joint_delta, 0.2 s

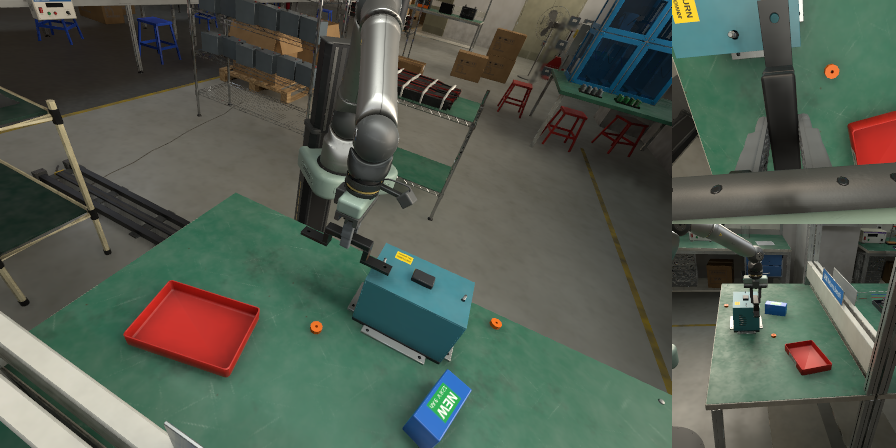R joints 25 24 3 97 -2 59 -63, 518 -202 216, 1 0 -100, 67 -75 1, 25. Torso joints 511. Base. Camera 949 -491 662, -67 39 -63, 37 91 17

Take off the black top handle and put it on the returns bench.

R544499490523503478446475
